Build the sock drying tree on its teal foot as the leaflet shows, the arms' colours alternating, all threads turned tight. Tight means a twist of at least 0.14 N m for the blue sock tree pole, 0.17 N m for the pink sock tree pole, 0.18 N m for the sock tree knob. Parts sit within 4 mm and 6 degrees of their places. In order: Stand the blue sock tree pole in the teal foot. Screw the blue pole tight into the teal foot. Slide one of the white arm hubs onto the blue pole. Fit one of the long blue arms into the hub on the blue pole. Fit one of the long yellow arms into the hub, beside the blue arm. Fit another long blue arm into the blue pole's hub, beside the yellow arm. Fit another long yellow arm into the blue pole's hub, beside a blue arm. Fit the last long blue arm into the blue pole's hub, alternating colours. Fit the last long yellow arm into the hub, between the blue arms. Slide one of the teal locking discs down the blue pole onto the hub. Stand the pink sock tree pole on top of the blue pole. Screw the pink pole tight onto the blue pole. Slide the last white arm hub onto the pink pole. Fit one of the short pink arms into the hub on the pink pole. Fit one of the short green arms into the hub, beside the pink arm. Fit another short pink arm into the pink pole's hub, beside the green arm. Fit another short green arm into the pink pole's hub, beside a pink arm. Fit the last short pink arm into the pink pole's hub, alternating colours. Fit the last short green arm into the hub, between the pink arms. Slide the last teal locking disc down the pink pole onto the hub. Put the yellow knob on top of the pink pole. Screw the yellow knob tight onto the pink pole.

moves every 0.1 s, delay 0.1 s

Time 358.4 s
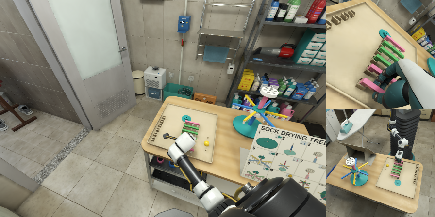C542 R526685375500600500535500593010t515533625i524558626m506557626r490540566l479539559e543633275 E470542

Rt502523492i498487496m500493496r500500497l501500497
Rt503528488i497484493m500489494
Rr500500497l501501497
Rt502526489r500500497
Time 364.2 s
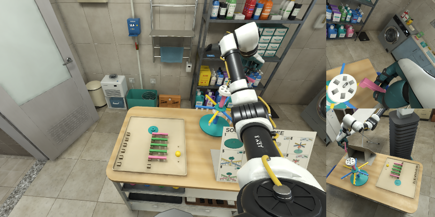C542 R594585411500600500588500547006t515536624i523557626m506558625r490542556l478542551e561579331 E470542

hold
hold
hold
hold
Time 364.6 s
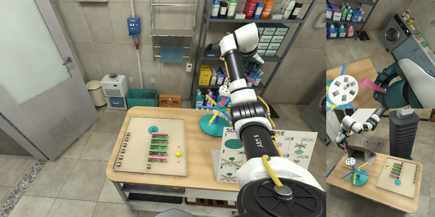C542 R594587411500600499588501547006t515536624i523557626m506558625r490542556l478542551e560579330 E470542

hold
hold
R500514497
R501529495500501500500
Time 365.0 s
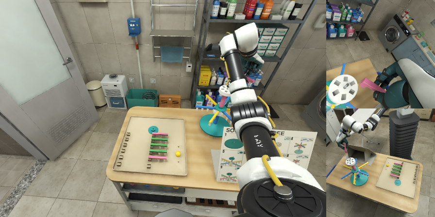C542 R594587411500600500588500547006t515536624i523557626m506558625r490542556l478542551e560579330 E470542

R501541494500502500500
R501542494
R500534495501501501500
R500524496
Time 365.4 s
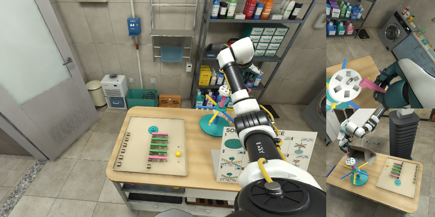C542 R594600409500600500589500545006t515536624i523557626m506558625r490542556l478542551e565586325 E470542

R500510497
hold
hold
hold
